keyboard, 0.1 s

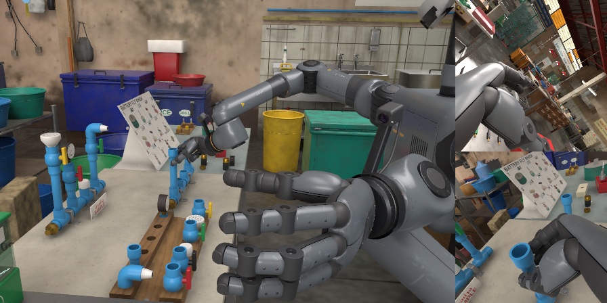R -153 369 1140, -80 60 -8, -8 2 100, 20, tips 15 25 123, 25 62 125, 6 62 125, -14 43 57. L 10 136 301, -100 -7 2, 2 -1 100, 96, tips 17 13 122, 29 -106 123, 6 -107 125, -18 -107 121. Base. Camera 479, 1 29 96, 100 -2 0

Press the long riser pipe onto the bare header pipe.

R> z15 thumb 1 -5 0 index 0 5 0 middle 0 6 0 ring 0 0 3
